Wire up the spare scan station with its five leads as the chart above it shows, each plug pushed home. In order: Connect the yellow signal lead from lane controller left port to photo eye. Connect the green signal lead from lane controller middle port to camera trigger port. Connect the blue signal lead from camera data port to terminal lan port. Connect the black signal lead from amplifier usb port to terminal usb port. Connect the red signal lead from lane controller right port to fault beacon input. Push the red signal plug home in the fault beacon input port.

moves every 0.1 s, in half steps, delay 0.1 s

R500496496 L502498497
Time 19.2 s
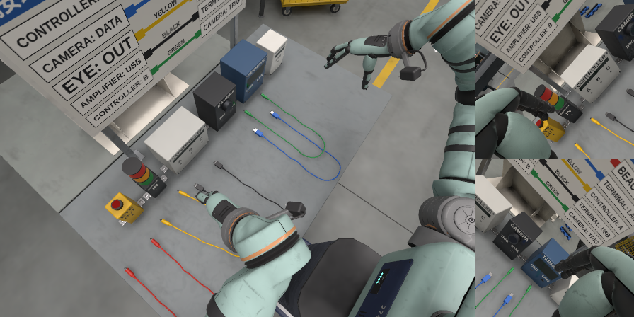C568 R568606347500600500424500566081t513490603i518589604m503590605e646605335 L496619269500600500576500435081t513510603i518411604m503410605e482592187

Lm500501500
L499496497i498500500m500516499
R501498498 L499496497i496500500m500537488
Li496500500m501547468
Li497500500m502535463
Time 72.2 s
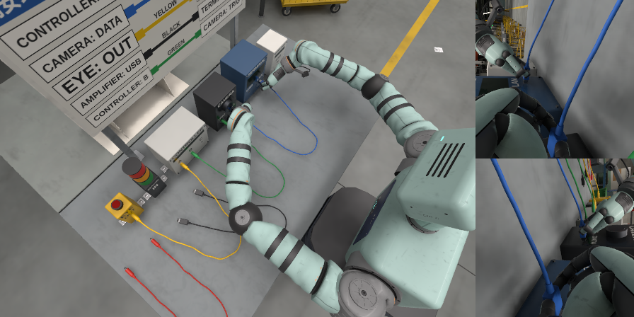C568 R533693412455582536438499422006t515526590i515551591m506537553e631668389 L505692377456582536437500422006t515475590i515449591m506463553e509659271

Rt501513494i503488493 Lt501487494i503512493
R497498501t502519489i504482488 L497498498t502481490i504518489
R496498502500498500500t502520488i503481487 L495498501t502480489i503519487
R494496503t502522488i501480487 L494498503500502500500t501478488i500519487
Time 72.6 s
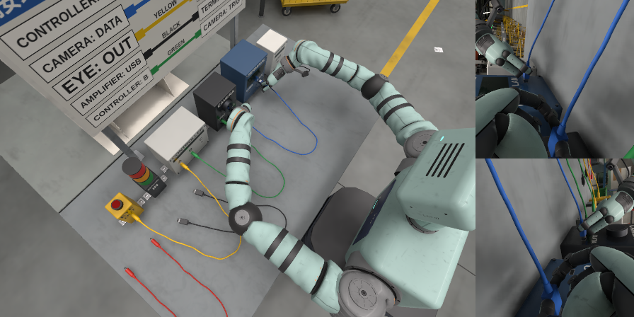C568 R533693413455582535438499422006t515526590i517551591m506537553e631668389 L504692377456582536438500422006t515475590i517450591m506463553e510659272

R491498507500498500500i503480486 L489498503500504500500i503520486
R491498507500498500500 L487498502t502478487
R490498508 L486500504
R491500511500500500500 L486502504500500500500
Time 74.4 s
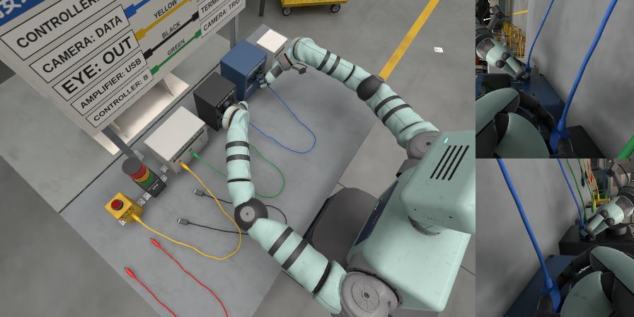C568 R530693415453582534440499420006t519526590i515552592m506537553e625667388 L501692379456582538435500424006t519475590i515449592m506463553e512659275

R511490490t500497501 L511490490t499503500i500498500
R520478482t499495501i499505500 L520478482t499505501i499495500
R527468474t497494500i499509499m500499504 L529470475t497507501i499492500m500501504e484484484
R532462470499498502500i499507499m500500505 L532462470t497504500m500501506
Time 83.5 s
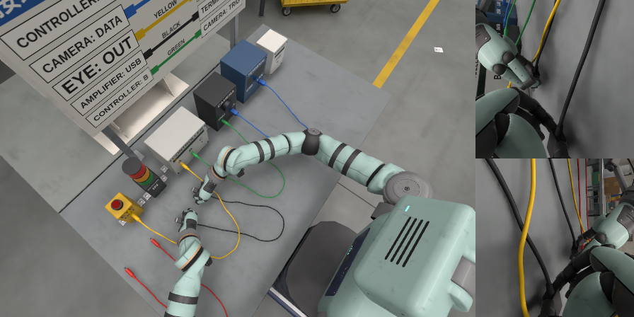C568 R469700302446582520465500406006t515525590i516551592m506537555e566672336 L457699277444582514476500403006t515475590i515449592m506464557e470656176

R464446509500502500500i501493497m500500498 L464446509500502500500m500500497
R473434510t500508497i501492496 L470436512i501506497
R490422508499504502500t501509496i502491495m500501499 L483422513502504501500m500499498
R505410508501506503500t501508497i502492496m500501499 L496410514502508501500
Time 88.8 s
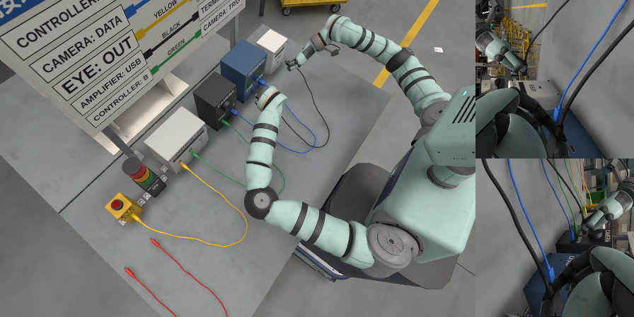C568 R560678427455582535438500422007t515525591i515550592m506538553e661662419 L529678387455582535438500422006t515475590i515449591m506462552e522650283

B500491500
hold
hold
hold
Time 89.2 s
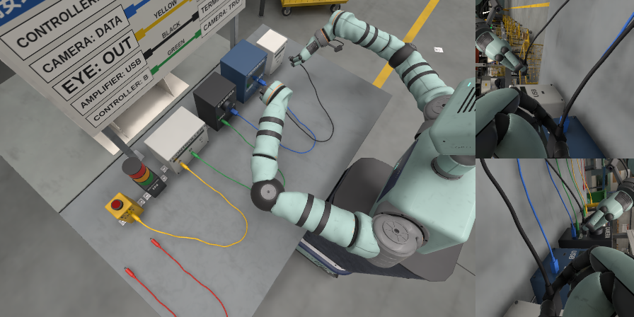C568 R562678429455582535438500421007t515525591i515550592m506538553e662662421 L530678390455582535438500422006t515475590i515449591m506462552e524650285

hold
hold
hold
hold
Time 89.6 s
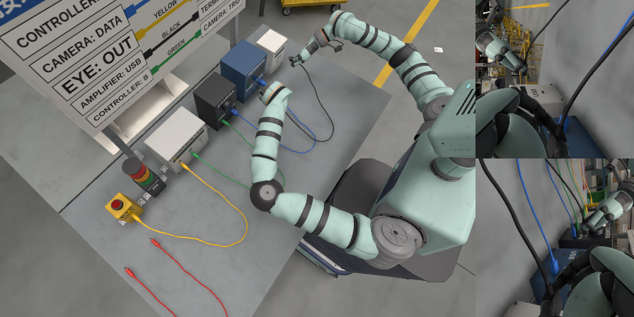C568 R562678430455582535438500422007t515525591i515550592m506538553e663662421 L531678390455582535438500422006t515475590i515449591m506462552e524650286

hold
R497504501 L497504501
R494516506 L496516507
R489530510 L490530513
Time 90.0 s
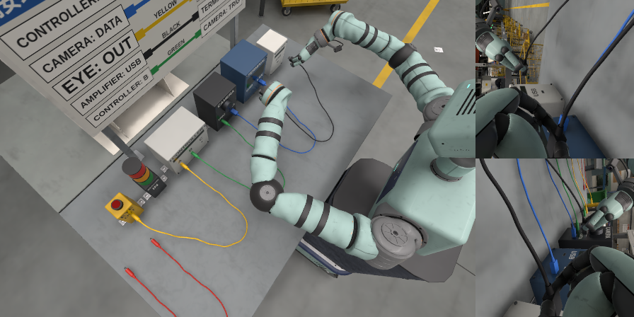C568 R562679430455582535438500422007t515525591i515550592m506538553e662663421 L530679390455582535438500421006t515475590i515449591m506462552e524652286

R485540517 L487540518
R483544518 L483544520503500499500
R483540518 L483542520t500494497i501506497
R484528516t500506497 L484530516t500493497i501507497
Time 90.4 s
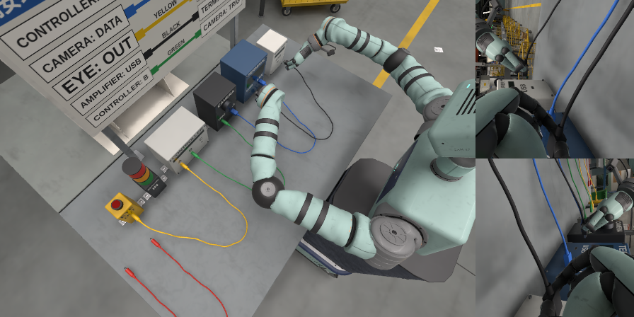C568 R558689434455582535438500421007t515525591i515550592m506538553e658668419 L526689395456582536438501422006t515475590i515449591m506462552e527658290

R485516510501502503500t500508497i501493496 L487516511t501492497i502508496
R490504506t500506497i501494497 L491504507t500493497i501507496
R495498501 L495498501t500495498i501505497
R498496499
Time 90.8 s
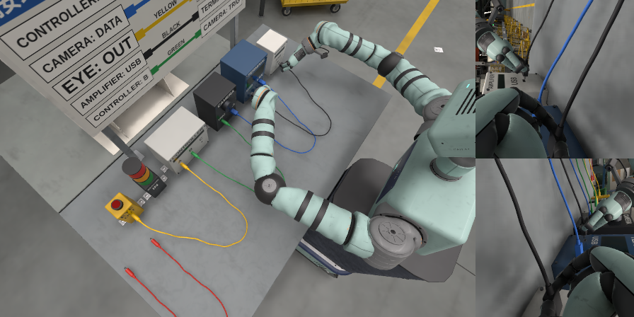C568 R555693437455582535438499422007t514525591i515550592m506538553e655670418 L524693398455582536438501422006t514475590i515449591m506462552e528659292

hold
hold
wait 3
R503494499 L502496497
hold
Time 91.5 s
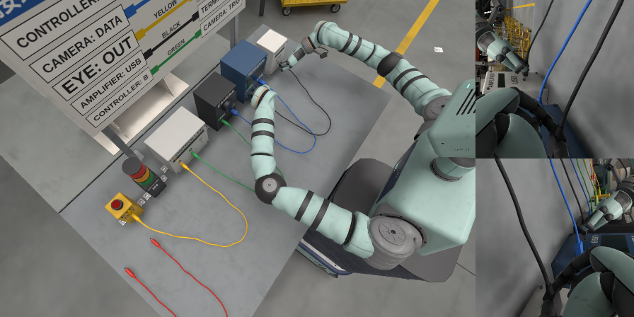C568 R555693437455582535438499422007t514525590i515550592m506538553e655670418 L523693398455582536438501422006t514475590i515449591m506462552e528659292

R502496497
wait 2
R499496497 L501496498
R498496499 L500498500
R497498501 L499498502
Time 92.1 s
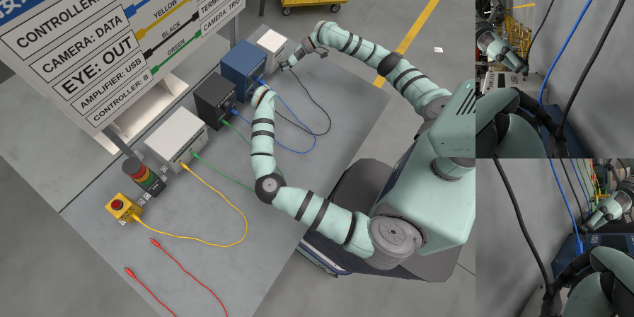C568 R555693438455582535437499422007t514525590i515550592m506538553e655670418 L523693398455582536438501422006t514475590i515449591m506462552e528659293

R495498501 L497496501
R495496501 L495496501
R495496501 L495496501
R495496501 L495496501
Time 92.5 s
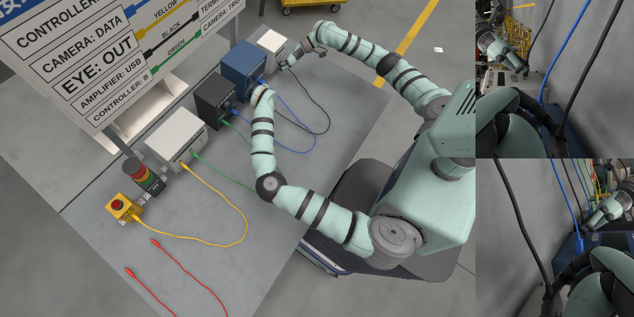C568 R554693439455582535438499422007t515525590i515550592m506538553e653670418 L523693399456582536438501422006t514475590i515449591m506462552e529659294

R495496501t501507497i502492496 L495496501t501494497i501507497
Rt501509497 Lt500492497i501508497
Rt500510496i502490495 Lt500491496i501509496
Rt500511495i502489494 Lt500490496i502510495
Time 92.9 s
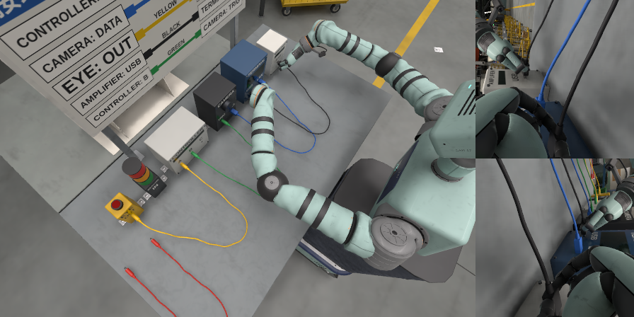C568 R553693439455582535438499422006t516525590i516550592m506538553e652670418 L522692400455582536438501422006t515475590i515449591m506462552e529659294

Rt500512495i502488493 Lt500488495i502511494
Rt500513494i500488493
L497498498
hold
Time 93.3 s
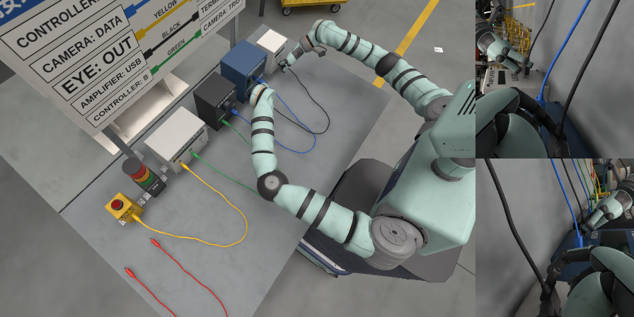C568 R553693439455582536437499422006t516525591i524548592m506538553e652670418 L522693400455582536438501422006t516475590i515449591m506462552e529659294

Rt502520489i495485489 Lt501482491i504516490
Rt502522487i495483486 Lt501479488i504519487
R497496498500498500500t503523487i498480485 L496498500500502500500t501478488i504520487
R495496504 L493498500
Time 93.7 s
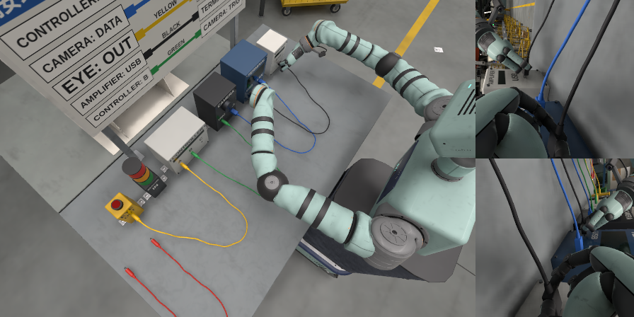C568 R553693439454582535438499422006t515525591i517550592m506538553e652670418 L522692400455582536438501422006t516475590i515449591m506462552e530659294

R493496508500496500500 L490498501500502500500t501478487
R493498508 L489500503500504500500
R493498508500498500500 L489500503
R492500509 L489500503
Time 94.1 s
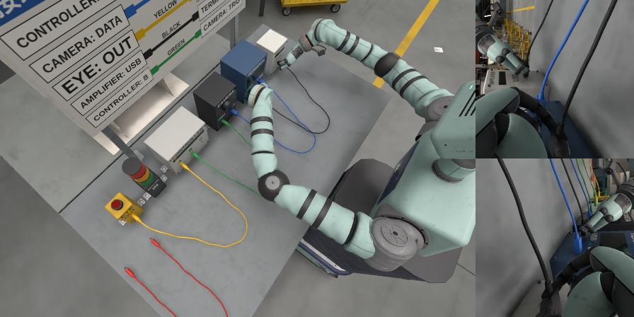C568 R553692439454582534440499420006t517526591i516550592m506538553e650670417 L521692400456582538436501423006t516474591i516449592m506462552e530660295

R492500509 L488500505
R492500509 L487502506
R492500509 L487502506
R492500509 L488502505
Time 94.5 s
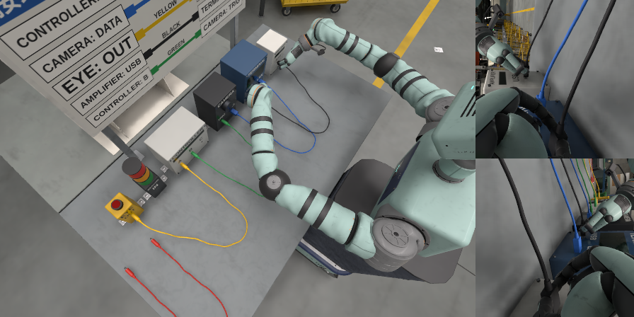C568 R552692440453582534440499420006t519526591i515550592m506538553e649669417 L521692400456582538436501423006t516474590i516449592m506462552e531660296

R492500509 L491500504
R491502511 L490500506
R488502512
R489502510501500498500 L487500506500500500500
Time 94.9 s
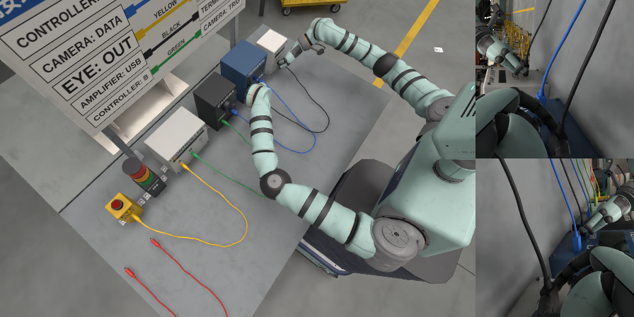C568 R552692440453582534440499420006t519526591i515550592m506538553e648669417 L520692401456582538436501424006t516474590i516449592m506462552e531660297

R491502511 L486500508
R492502509 L484502507500500500500
R492502509 L484502507
R491502511
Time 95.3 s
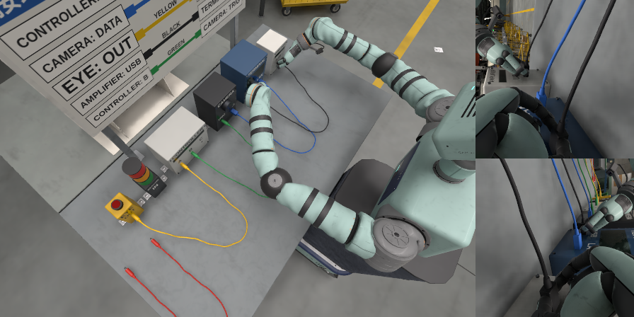C568 R551692441454582534440500420006t519526591i515550592m506538553e647669417 L520692401457582538435501424006t518474590i516449592m506462552e532660297

L484502507
hold
hold
R492502509t499512494i502488493 Lt499489495i501511494
Rt500501500i500499500 L487502506t499500500i500501500
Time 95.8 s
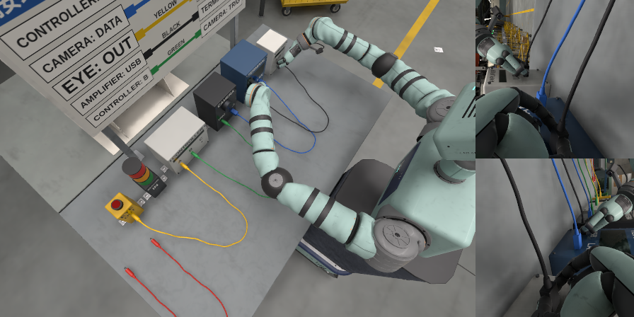C568 R551692441454582534440500420006t519526591i515550592m506538553e647669417 L520692401456582538435501424006t518474590i516449592m506462552e532660297

R494500506500500500500t500499500i500501500 L491502504t500501500i500499500
R497500501t499498500i500501500 L498500499t500502500i501498500
R507492492t500497500i500502500 L508492491t500503500i500498500
R515484486t500497500i500503500 L515484486t500503500i500497500
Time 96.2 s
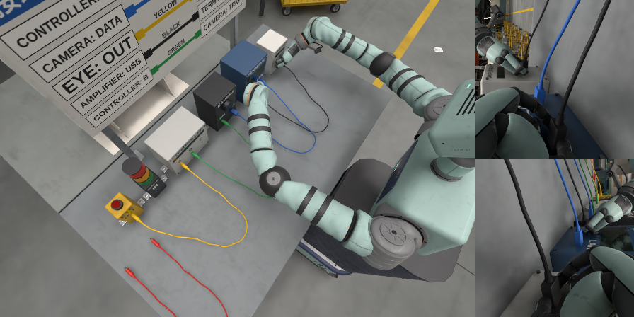C568 R550693442454582534441500420008t519525591i515552592m506538553e647669417 L518693403457582538435501424008t518475590i516448592m506462552e531660297

R522474478t498492500i499510499m500499504 L526474480t498508501i499491500m500501504
R528466472t496495500i499508499m500498506 L531466474t497505501i499493500m500500505
R530460464t496497500m500498506 L532460465500502500500t496503500i498495500m500500506
R528458456t497500500i499501500m500500505 L530458457m500500505
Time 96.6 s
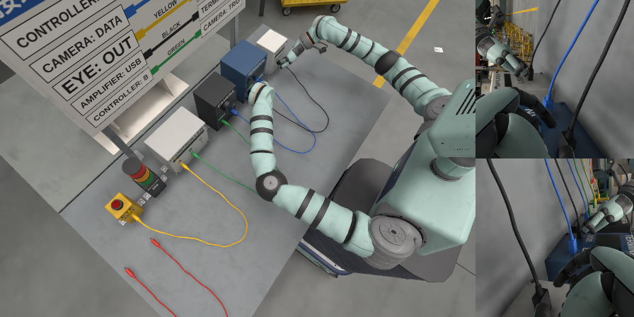C568 R555687437454582535440500420018t517518591i514561592m506536557e655667419 L524687398456581538435501424018t516482591i515440592m506463556e527656291

R511464442t498500500m500501504 L517466447m500500504
R490474427 L499476439m500501503
R469484415 L481486431499498497500e476490442
R453492407 L467494425
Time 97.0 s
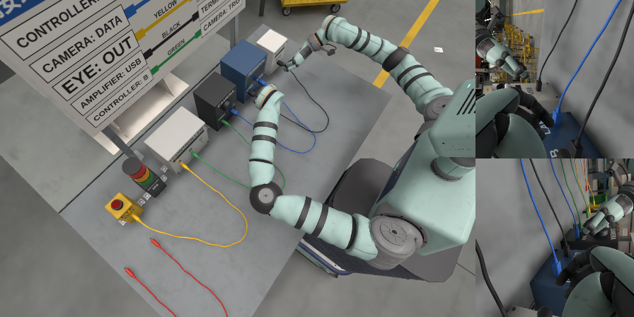C568 R555681424454582535440500420018t514518591i514561592m506537562e655665420 L526681386456581538435501424018t514482590i514439592m506463561e521653279

R446496403500500500500 L461498424
R447498401 L461498424
R448496402500500500500 L462498422498498499500
R448496402 L462498422
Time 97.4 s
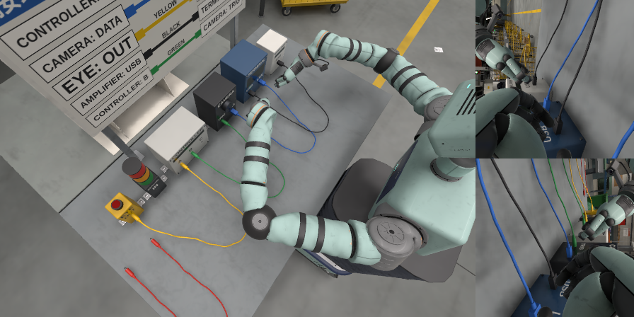C568 R543681403454582535440501420018t514518591i514561592m506537562e642665416 L518681370456582538436501423018t514482590i514439592m506464562e518653262

R448496402500502500500 L461498424
R448496402 L461498424
R448498402 L463498425500498500500
R450498403499500502500 L463498425
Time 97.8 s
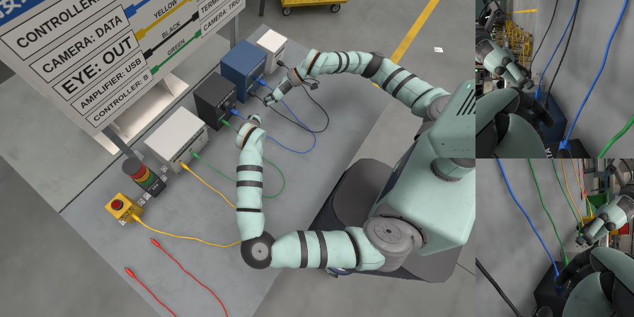C568 R531681381455582536439501421018t514518591i514561592m506537562e626664409 L509681353456582537437501423018t514482590i514439592m506464562e518653246

R450496403 L463498425497498501500
R451496406 L465498426
R454498413 L468498432
R460498423499502502500 L470498441
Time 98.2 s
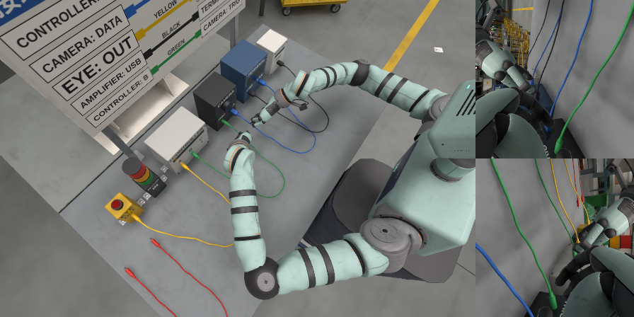C568 R519681360455582536439501421018t514518591i514561592m506537562e611662397 L500681337455582536437500422018t514482590i514439592m506464562e521651232

R472496444 L479496457500498500500
R484496468 L489496475
R495496485 L497496489
hold
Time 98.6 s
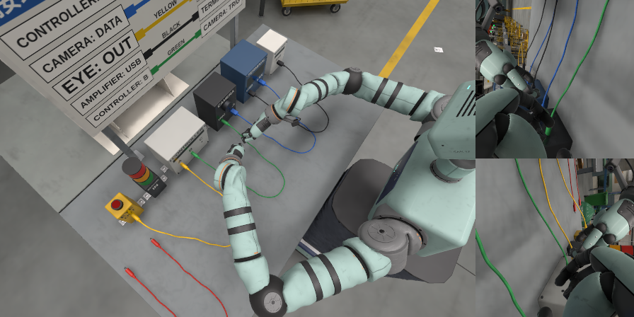C568 R513681350455582536438501422018t514518591i514561592m506537562e606662391 L496681328455582536438501422018t514482590i514439592m506464562e522650227

hold
hold
hold
R503498502
L503498502
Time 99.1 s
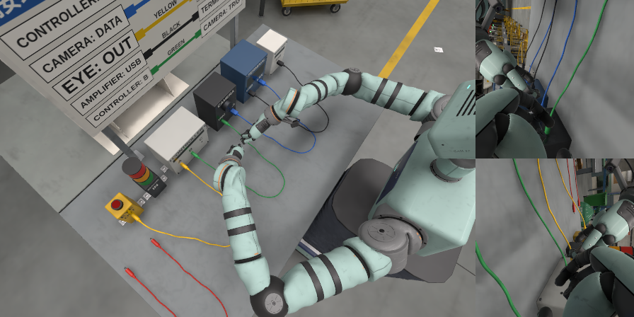C568 R513681349455582536438500421018t514518591i514561592m506537562e606662390 L496681328455582536438500421018t514482590i514439592m506464562e522650227

R505496503
R503496502
hold
hold
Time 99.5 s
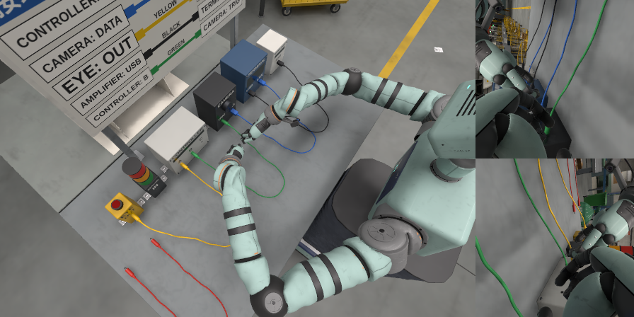C568 R513681350455582536438500421018t514518591i514561592m506537562e606662391 L496681328455582536438500421018t514482590i514439592m506464562e522650227

B500502500
B500508500
B500516500
B500525500
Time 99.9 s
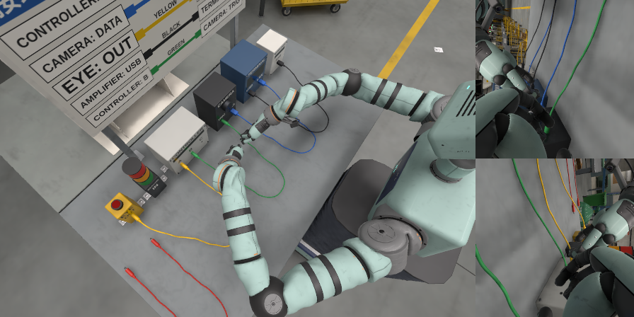C568 R511681348455582535438500421018t514518591i514561592m506537562e603662388 L494681326455582536438500421018t514482590i514439592m506464562e520650224

B500534499
L499498495 B500542499
B500549500
B500554500
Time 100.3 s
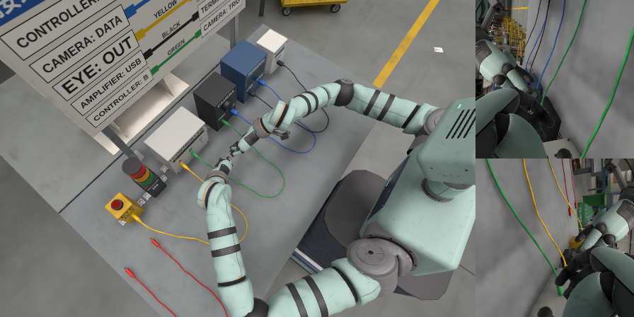C568 R500681333455582535438500422018t514518591i514561592m506537562e592662374 L483681312455582536438500422018t514482590i514439592m506464562e509650210

B501559500
B501563500
B500566499
B500568499
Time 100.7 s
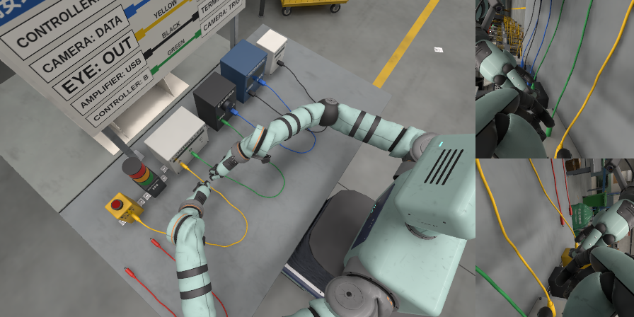C568 R482682312455582536438500422018t514518591i514561592m506537562e575662352 L465681291455582536438500422018t514482590i514439592m506464562e491650189

B500568500
B500567500
B500566499
B500563499
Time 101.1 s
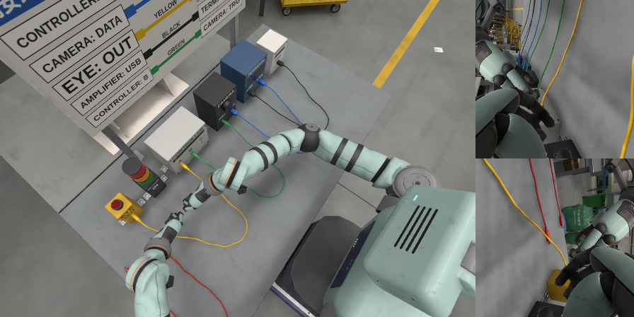C568 R464681288455582536438500422018t514518591i514561592m506537562e557662329 L447681267455582536438500422018t514482590i514439592m506464562e472650166

B500559500
B501553500
B501547500
B500541500
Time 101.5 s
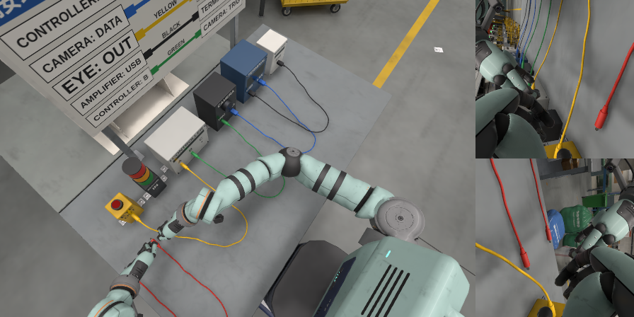C568 R448681269455582536438500422018t514518591i514561592m506537562e542662311 L431681248455582536438501422018t514482590i514439592m506464562e457650147

B500533499
B500524499
B500516500
B500507500
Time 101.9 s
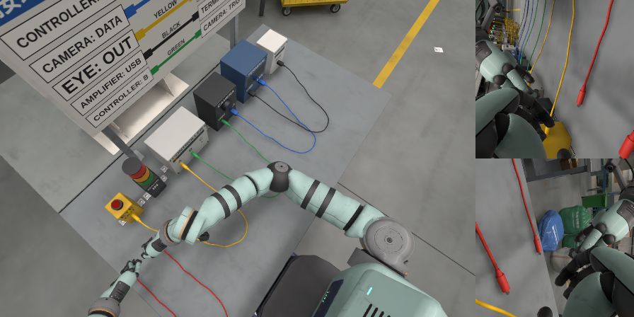C568 R441681261455582536438500422018t514518591i514561592m506537562e535662302 L424681239455582536438501422018t514482590i514439592m506464562e450650138

hold
hold
hold
hold
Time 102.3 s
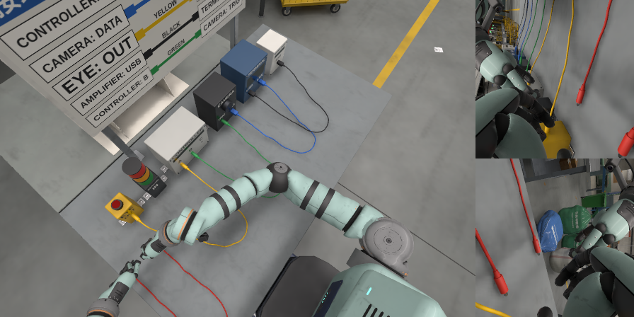C568 R442681261455582536438500422018t514518591i514561592m506537562e534662301 L424681240455582536437500422018t514482590i514439592m506464562e450650138

R498508496 L498510496
R495522497 L496522495
R493542496 L493542496
R490558494 L490558494
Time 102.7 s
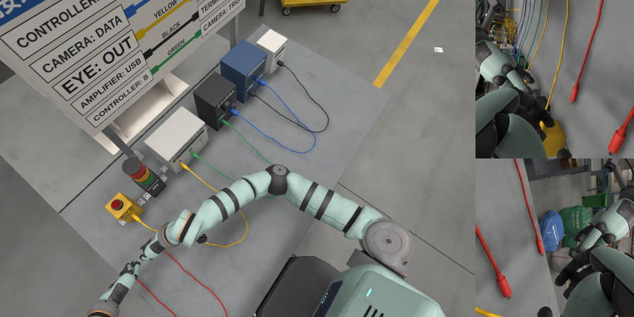C568 R440687260455582536438500422018t514518591i514561592m506537562e534665300 L423687239455582536437501422018t514482590i514439592m506464562e450653138

R490562494 L489562491
R491560495 L492560493
R497548498 L498550496
R501536498 L501536498
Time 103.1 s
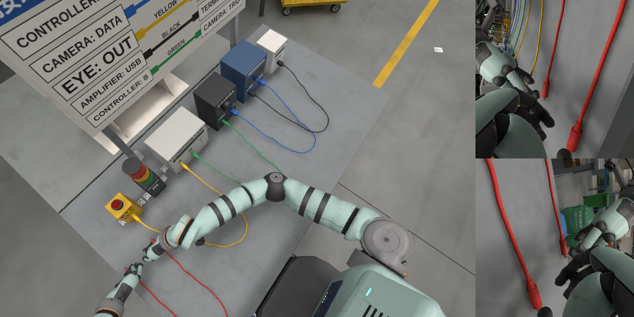C568 R437701259455582536438500422018t514518591i514561592m506537562e534672296 L420701238455582536437501422018t514482590i514439592m506464562e451660138

R504520500 L503520499
R504508500 L503508499
R503502499
hold
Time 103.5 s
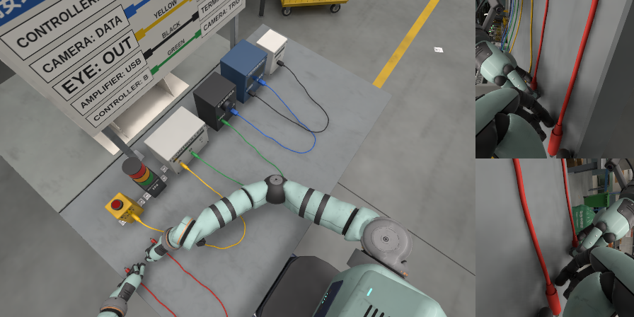C568 R437704259455582536438500422018t514518590i514561592m506537562e535674296 L420704238455582536438501422018t514482590i514439592m506464562e451662138

hold
Rt501505500i501495500 Lt501495500i501505500
hold
Ri501495500
Ri501495500 Li501505500
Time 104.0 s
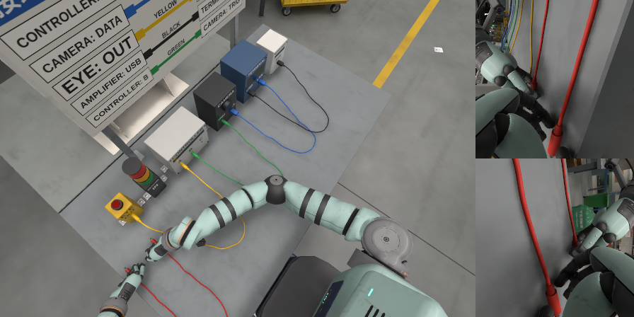C568 R437704259455582536438500422013t514521590i514557591m506537562e535674296 L420704238455582536438501422013t514478590i514442591m506464562e451662138

Ri500495500 Li500505500
Rt500502500 Lt500498500
Rt500503500i500496500 Lt501498500i501505500
Rt501503500i501496500 Lt501497500
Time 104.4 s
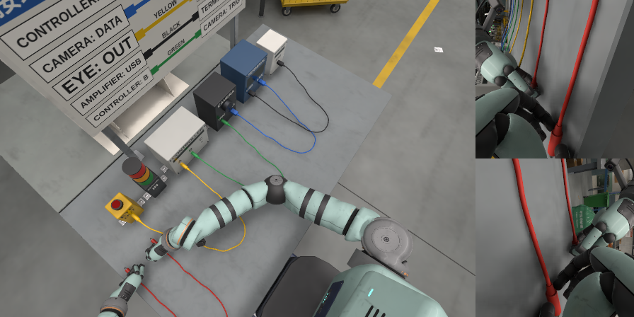C568 R437704259455582536438500422009t514524590i515553591m506537562e535674296 L420704238455582536438501422009t514476590i515446591m506464562e451662138

Rt501503500i501496500 Lt500497500i500504500
Rt501503500i501496501 Lt500497501i500504501
Rt500503500i500496501 Lt500497501i500504501
Rt500498500i499500501 Li501504501
